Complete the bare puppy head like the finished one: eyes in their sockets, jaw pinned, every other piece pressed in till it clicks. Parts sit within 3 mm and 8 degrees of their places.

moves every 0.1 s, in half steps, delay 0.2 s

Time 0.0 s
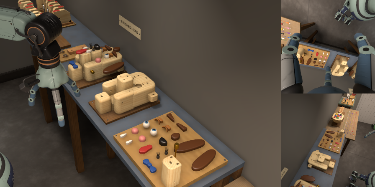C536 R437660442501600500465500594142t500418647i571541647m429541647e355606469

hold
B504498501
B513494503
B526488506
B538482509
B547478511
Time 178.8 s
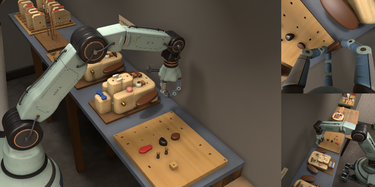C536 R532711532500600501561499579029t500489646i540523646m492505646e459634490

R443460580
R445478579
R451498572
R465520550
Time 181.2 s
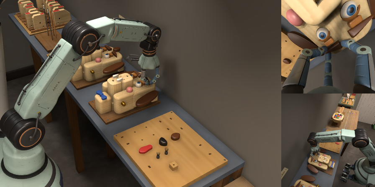C536 R513716559502600503561497579029t500489646i540523646m491505646e450633502

R502506499
R500506500
hold
hold
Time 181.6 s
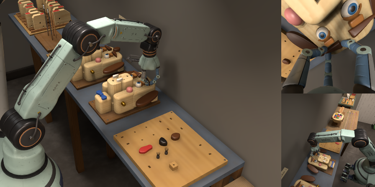C536 R514717559502600503561497579029t500489646i540523646m492505646e451633502

Rt500508496i487492498m511492493
R500500500t500503499i495497500m504497498
Rt500499500i501501500m499501500
Rt500497500i503502500m497502500
R500500500t500495500i504502500m496502500
R500496500t500475500i515508500m476513499
R500488500t500468501i523513500m467519500
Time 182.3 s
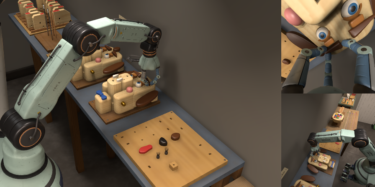C536 R514717559502600503561497579034t500487646i542525646m489507647e451634502

R499476498t500468500i519511500
R504462489500502500500i508505499m482510499
R510450478t500509499i495497499m509494499
R520450452500506500500t500512500i491494500m510494500
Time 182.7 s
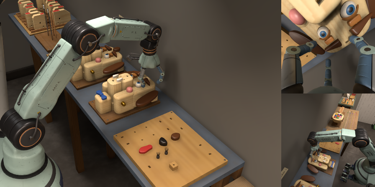C536 R514714559502600503561497579093t500454647i562536647m460524647e450633501

R533456426498510501500t500512500i490494500m510494500
R539468411498512501500t500510500i490494500m510494500
R542484403498514501500t500505500i490494500m504497500
R543498398498514501500t500505500i490494500m504497500
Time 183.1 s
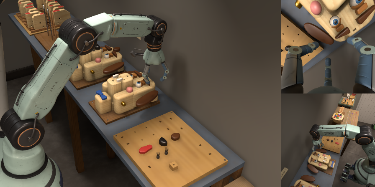C536 R519703547502600502566497575074t500464647i553531647m468519647e449629495

R542508401498514501500t500503500i490494500m503498500
R542518403498514501500i490494500
R541530405498514501500i490494500
R540542406498514501500i490494500
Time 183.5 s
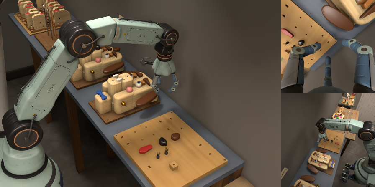C536 R528703524501600502573498568056t500471647i542524647m473515647e451626486

R537550410497514499500i489494500
R534560417497514499500i496498500m501500500
R530570430498514501500t500504499i496498499m506497498
R523574448498510501500t500499500i496498500m501500500
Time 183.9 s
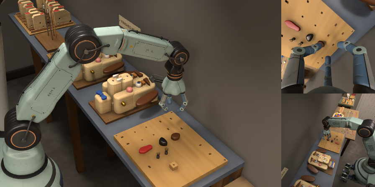C536 R536713504501600501580499560045t500472647i530517647m475514647e455627479

R514568468499506498500t500503499i494497499m504498499
R506550484t500498500i496498500m497502501
R500530496i498499500
R498514501
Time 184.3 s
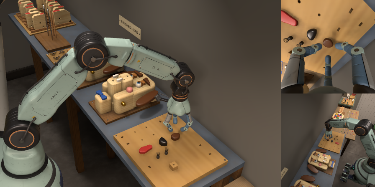C536 R540729493501600500584499554039t500473646i525515646m478513646e462632476

hold
R501500502
hold
R500502500
R500512500
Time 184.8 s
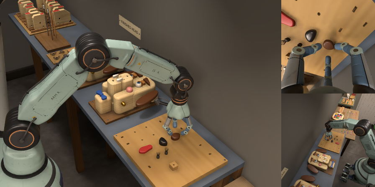C536 R540731493501600500584499554041t500472646i525514646m475514647e463633477

R498524501501500502500
R498532501
R500532500t500504500i496498500m504497500
R500522500
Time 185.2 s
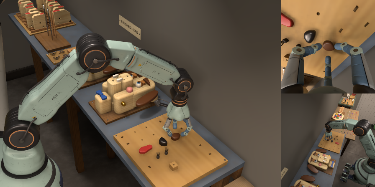C536 R540734494501600500584499554041t500472646i525514646m475514647e464634477

R500514500t500504500i496498500m505497500
R500508500t500504500i496497500m505498500
Rt500499500i500499500m501500500
Rt500505498i493496497m508496497
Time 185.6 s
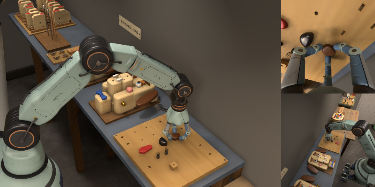C536 R540739494500600501584500554034t500475646i521513646m478512647e466636477

Rt500511496i486492493m514492493
Rt500515494i481489490m519489490
hold
R500500500i482490491
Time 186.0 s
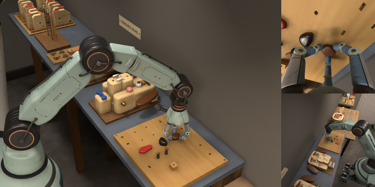C536 R540739493500600500584499554031t500476646i520512646m480511646e466636477

R500492500
R500480500
R499462503
R497448508
R492430526
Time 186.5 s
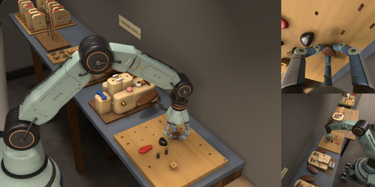C536 R540737494500600501584499554030t500477646i520511646m480511646e465635477

R486418543
R481416561
R475426572
R474438579
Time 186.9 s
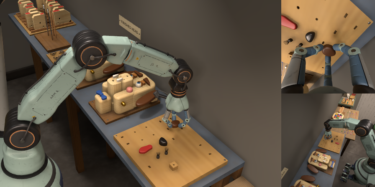C536 R538723499501600501584499554030t500477646i520511646m480511646e460630478

R472442586
R470450592
R469458592
R468464595
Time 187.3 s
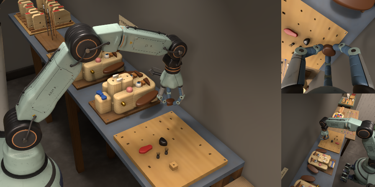C536 R533708516500600500584499554030t500477646i520511646m480511646e455628483

R468470597
R467476600
R466484600
R465490603500502500500
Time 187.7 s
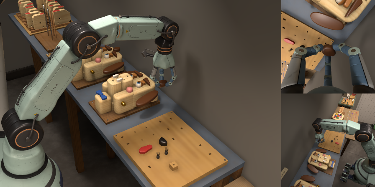C536 R526699537500600500584500554030t500477646i520511646m481511646e453630492

R466500602
R468512597
R471522587
R478534564
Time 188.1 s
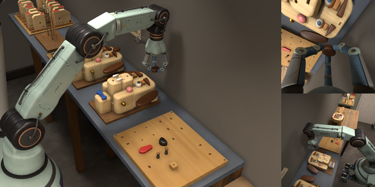C536 R519697560500600500585500553030t500477646i520511646m481511646e453637504

R485540541
R493536518
R497528503
R500514500
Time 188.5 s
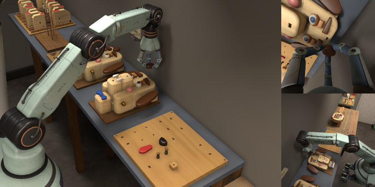C536 R514704575500600500585500553030t500477646i520511646m481511646e454645513

hold
hold
R500512500501498502500
R499526498
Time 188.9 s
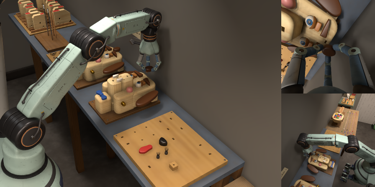C536 R513708576500600500585500553030t500477646i520511646m481511646e454645513

R499534498501498502500
R499532498
R501522497
R502510499
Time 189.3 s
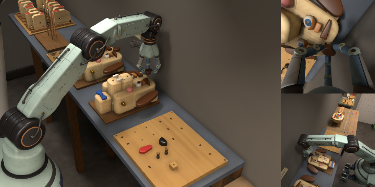C536 R513712576499600501584501554030t500477646i520511646m481511646e454646513

R503504501t500514494m517491492
R501504502
R499504503
R496504502
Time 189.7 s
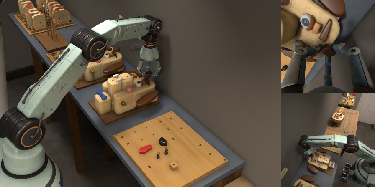C536 R514715575499600501584501554030t500477646i520511646m480511646e455646513

R496506500
R498504496
R501504497
R504504498
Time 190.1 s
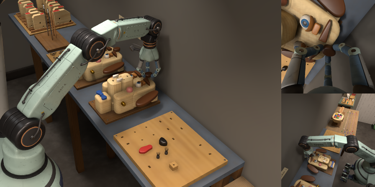C536 R513716576499600501584501554030t500477646i520512646m480511646e454646513

R503504501
R501506502
hold
hold
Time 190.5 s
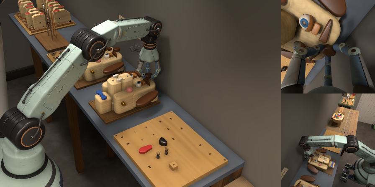C536 R513717575499600501584501554029t500477646i520512646m480511646e455646513

hold
Rt500507497i490495496m509495496
R500500500t500501500i499500500m501500500
Rt500498500i502501500m498501500
Rt500497500i502501500m498501500
R501500502
R501496502
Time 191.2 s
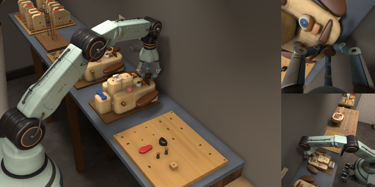C536 R513717575499600501584501554033t500476646i522513646m479512646e454646513

R500488500m499501500
R501476497t500499500i501501500m498501500
R502462490
R505452481500498500500t500503500i497498500m504498500
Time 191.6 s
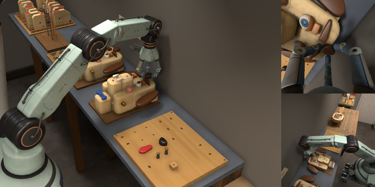C536 R513715576499600501584501554036t500474646i522513646m478513646e454646513

R508450455500492500500m504498500
R512456429500486500500
R514462408500482500500t500503500i497498500m504498500
R515474400500478500500t500503500i497498500
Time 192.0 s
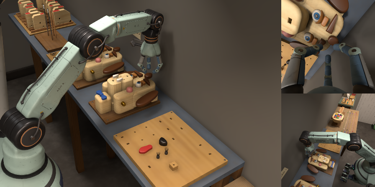C536 R515706568499600501582500558031t500476646i520512646m480512646e453642509

R519482393500476500500t500501500i498499499m502499499
R519490393498476501500t500506498i492495496m508495496
R519498395498476501500t500501500i497498499m503498499
R519502395499476498500t500506498i492495497m509495497
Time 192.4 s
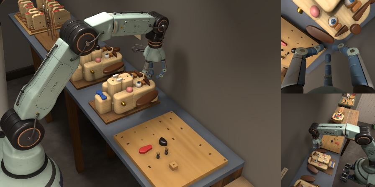C536 R518700546499600502571500571025t500479646i517510646m483510646e450629496

R519506393499476498500t500497501i504502502m496502502
R517510394498476501500t500503499i497498499m503498499
R518516396498476501500t500497502i505503503m494504503
R518520398499478498500
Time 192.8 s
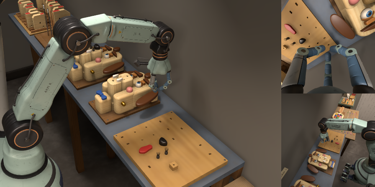C536 R522701522500600501556499583016t500482645i513507644m488507644e447623484

R518524398499476498500
R517530399498476501500
R516536401498476501500
R517542405499476498500
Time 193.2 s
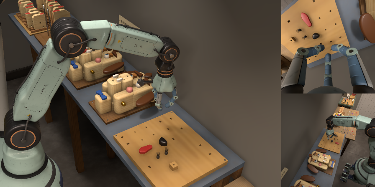C536 R525706499500600501540499592023t500480647i516509646m483510647e446620476

R516552408499478498500
R514560417499480498500
R510564439499486498500
R506560464497492499500
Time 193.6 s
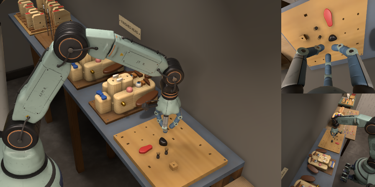C536 R528717478500600501524499597024t500480647i517510647m483510647e449621470

R502548484498496501500
R501530497
R500516500
hold
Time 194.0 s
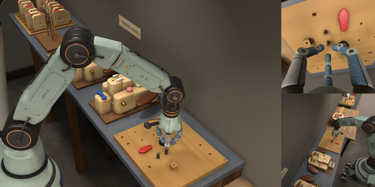C536 R530728471500600501518499598024t500480647i517510647m483510647e454624467

hold
hold
R496512502
R496524502499500498500
R499530503
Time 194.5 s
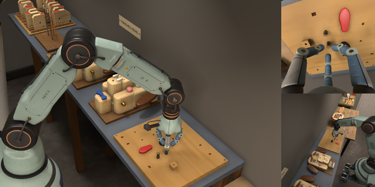C536 R530730471500600501518499598024t500480647i517510647m483510647e455624467

R498530501t500505500i496498500m504497500
R498524501
R500514500t500505500i495497500m505497500
Rt500505500i495497500m505497500
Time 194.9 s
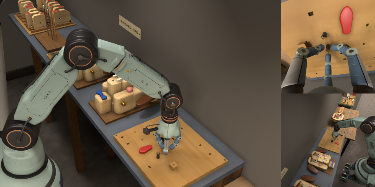C536 R529736471501600500518500598023t500480647i516509647m483510647e457626468

Rt500505500i495497500m505497500
R500500500t500505500i495497500m505497500
Rt500505500i495497500m505497500
Rt500501499i498499499m502499499
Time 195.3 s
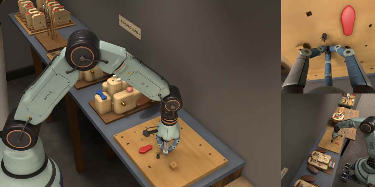C536 R529737471501600500518500598009t500487647i511506647m489506647e457626468

Rt500505498i494496496m507496496
R500500500t500508495i489493492m512493492
R500492500t500511494i486492491m514492491
R500480500
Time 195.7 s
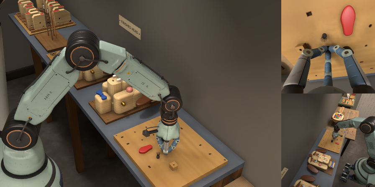C536 R529738471501600500518500598005t500489647i509505647m491505647e457626468

R500464500
R497450503
R490434517
R482422534
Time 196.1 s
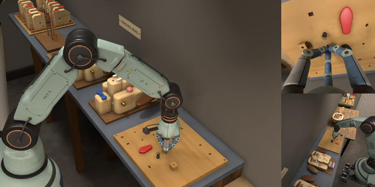C536 R529733471501600500518500598003t500490646i508504646m492505647e455625468

R474420551
R466426563
R462436572
R460444577
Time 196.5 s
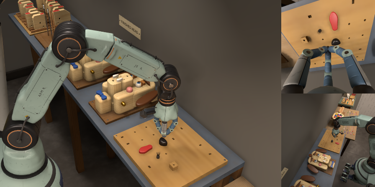C536 R525717478501600500518500598003t500490646i508504646m492505646e447619469

R457448580
R457452580
R457454582
R455456586
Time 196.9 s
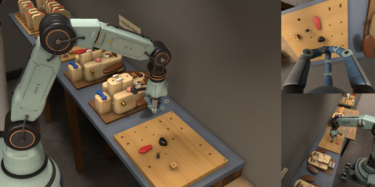C536 R516704495501600500518500598003t500490646i508504646m492505646e437615472

R455460586
R455460586
R454462588
R454466588
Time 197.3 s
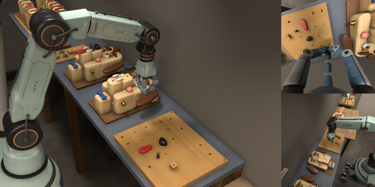C536 R507694514501600500518500598003t500490646i508504646m492505646e432613475

R452472589
R453476591
R451482592
R452492589
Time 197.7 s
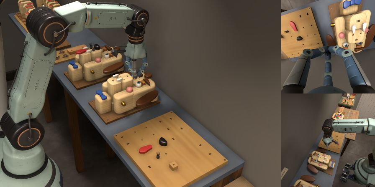C536 R497687533501600500518500598003t500490646i508504646m492505646e430613480

R456506585
R462520573
R472532551
R484540529
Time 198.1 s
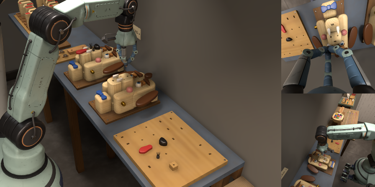C536 R487685553501600500518500598003t500490646i508504646m492505646e430616488

R492538512
R499528503
hold
R500504500
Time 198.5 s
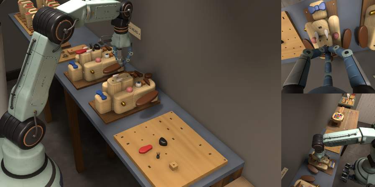C536 R483692561501600500518500598003t500490646i508504646m492505646e431618493

R500500500
hold
R499502498
R496514495
R492526492501500497500
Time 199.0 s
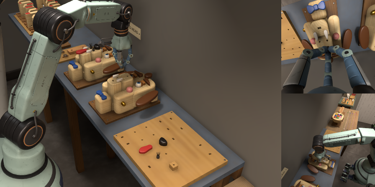C536 R483694561500600500518499598003t500490646i508504646m492505646e431618493

R492532492
R495532493
R498524496
R500512500
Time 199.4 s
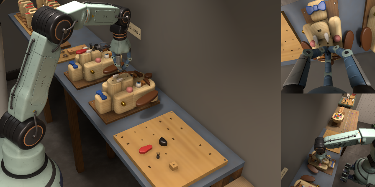C536 R481699560502600501518499598003t500490646i508505646m492505646e431617492

R500506500
hold
R502502499
R501502502
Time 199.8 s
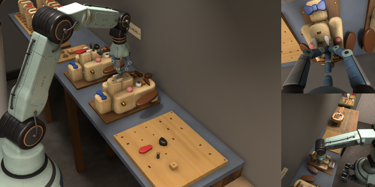C536 R481703559502600501518499598003t500490646i508505646m492505646e431618492

R499502503
R498504501
hold
R499502498m513491491
